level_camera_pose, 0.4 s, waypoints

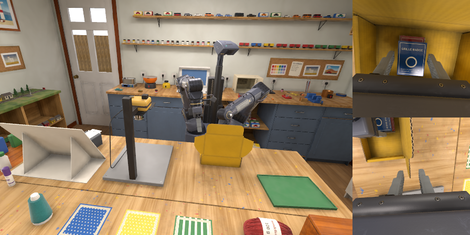R 132 410 829, 16 96 -22, -10 -21 -97, 30. L 281 583 871, -2 95 -31, -100 1 10, 68. Base. Camera 627, 1 39 92, 100 -3 0
R533602457516596478490479403030 L570646468498595469400501510068 B500500500

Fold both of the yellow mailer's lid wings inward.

L571631470498595469401501510030
